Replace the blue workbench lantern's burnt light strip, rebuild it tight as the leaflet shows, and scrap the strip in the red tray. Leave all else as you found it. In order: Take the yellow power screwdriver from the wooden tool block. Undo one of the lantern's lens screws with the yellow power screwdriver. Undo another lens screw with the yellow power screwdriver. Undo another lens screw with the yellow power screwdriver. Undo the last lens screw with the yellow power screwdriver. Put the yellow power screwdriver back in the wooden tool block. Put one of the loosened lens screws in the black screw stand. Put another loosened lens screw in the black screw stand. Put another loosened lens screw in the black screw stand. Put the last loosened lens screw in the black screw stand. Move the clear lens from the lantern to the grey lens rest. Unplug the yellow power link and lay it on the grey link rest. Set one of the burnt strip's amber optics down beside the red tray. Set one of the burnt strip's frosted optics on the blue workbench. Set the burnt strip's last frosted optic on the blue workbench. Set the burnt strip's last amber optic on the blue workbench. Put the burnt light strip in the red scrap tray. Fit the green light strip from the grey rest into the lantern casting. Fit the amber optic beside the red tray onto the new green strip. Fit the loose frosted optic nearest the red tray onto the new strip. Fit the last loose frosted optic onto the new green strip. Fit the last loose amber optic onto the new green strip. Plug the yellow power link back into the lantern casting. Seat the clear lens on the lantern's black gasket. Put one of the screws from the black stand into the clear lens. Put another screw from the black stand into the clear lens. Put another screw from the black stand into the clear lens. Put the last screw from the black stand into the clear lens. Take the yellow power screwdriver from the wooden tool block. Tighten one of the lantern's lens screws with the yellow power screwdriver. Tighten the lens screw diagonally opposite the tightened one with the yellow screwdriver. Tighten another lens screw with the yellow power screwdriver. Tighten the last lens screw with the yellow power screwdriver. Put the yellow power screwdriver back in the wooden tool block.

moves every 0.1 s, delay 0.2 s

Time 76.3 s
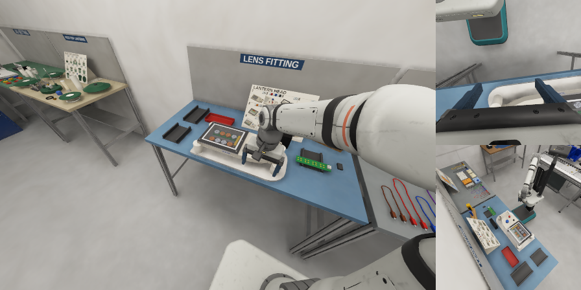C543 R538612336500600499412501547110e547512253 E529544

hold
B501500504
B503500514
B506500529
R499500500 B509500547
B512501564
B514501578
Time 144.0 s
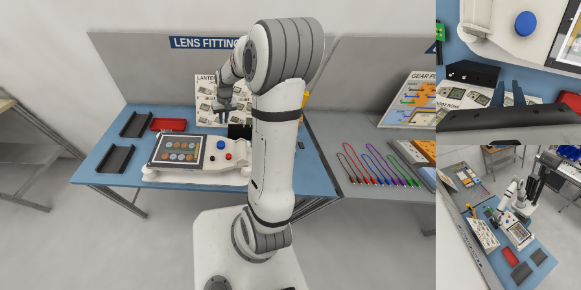C550 R500625392501600501404501471016e518520313 E492551

R439501493500490501500
R439500492500490501500
R440500492500490501500
R440500492500490500500
R439500492500489500500
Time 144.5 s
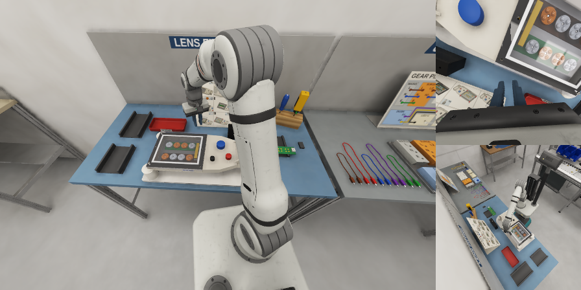C550 R467625388500600500411500454016e505524315 E492551

R439500492500489501500
R440501493500490501500
R444501493500491501500
R457505494500493501500
R472508496500495501500
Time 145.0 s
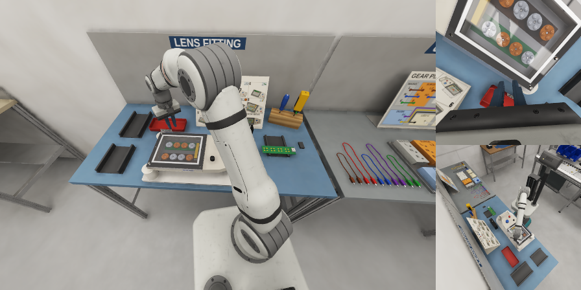C550 R435626384501600500422501438016e489532318 E492551

R487507498
R496503500500499500500
hold
hold
R500507501
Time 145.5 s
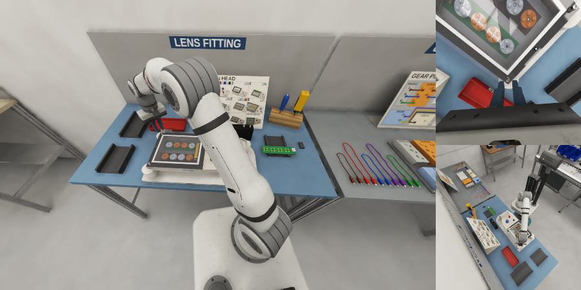C550 R425629382500600500426500433016e485535319 E492551

R501514501
R501516501
R500513500
R500507500
R500502500
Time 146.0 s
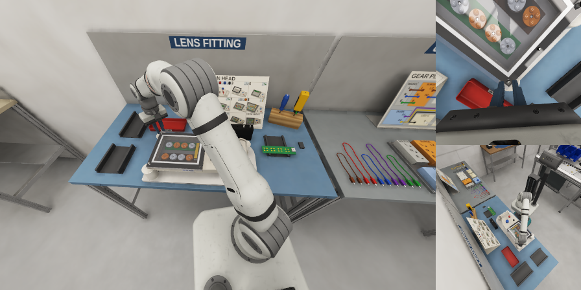C550 R425634382500600500426500433016e484537320 E492551

hold
hold
R500500500500500500484
hold
hold
hold
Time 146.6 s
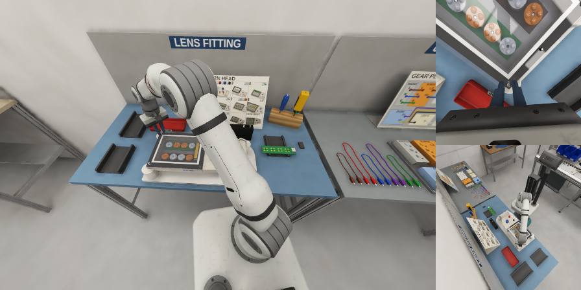C550 R425635383500600500426500433008e483537321 E492551

R500498500
R500494500
R501488500
R506482500
R515480502
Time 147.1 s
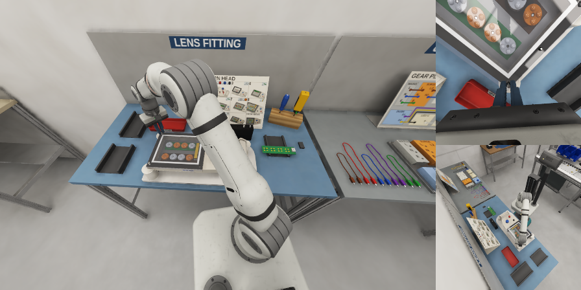C550 R425633383500600500426500433008e484536320 E492551

R534488505
R552496509
R562500510
R564500510
R564501509
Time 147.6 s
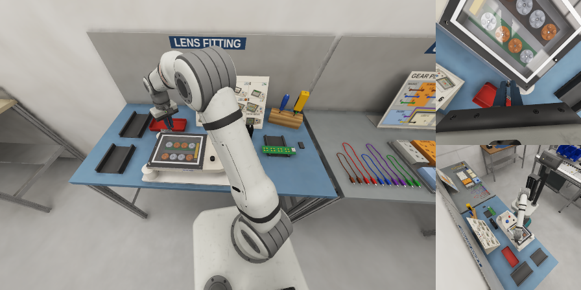C550 R445627386500600500426500433008e496529318 E492551

R564501510
R564501510
R563501510
R563501510
R564500510
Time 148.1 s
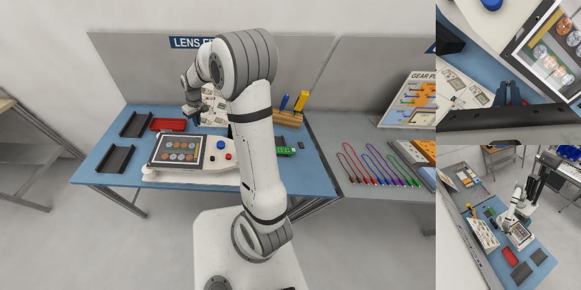C550 R479628391499600500426499433008e511523316 E492551

R564500510
R564501510
R563501510
R559502510
R546506507
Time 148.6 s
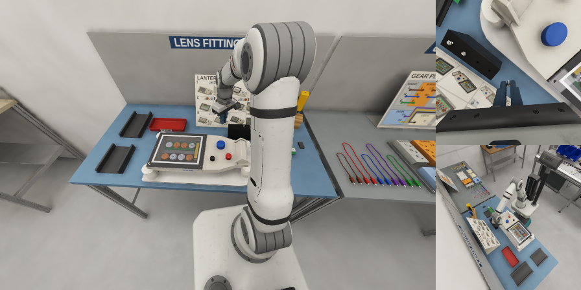C550 R512628396499600500426499433008e524521317 E492551

R529510505
R513508503
R504503501
hold
hold
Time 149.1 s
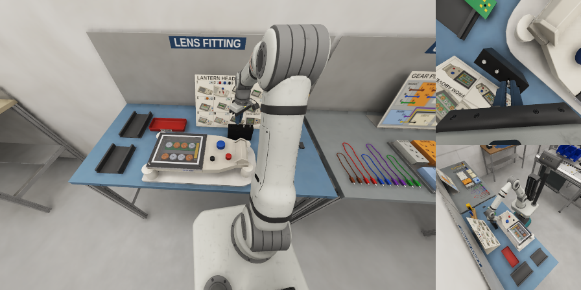C550 R527632398500600500426500433008e529522320 E492551

R499506500
R499511500
R499511500
R500508500
R500504500
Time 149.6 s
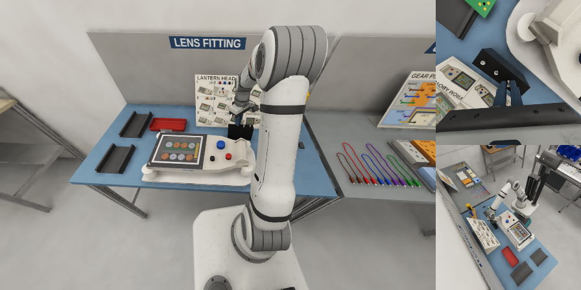C550 R526635398500600500426500433008e529523321 E492551

hold
hold
hold
R500502500
R500505500
hold
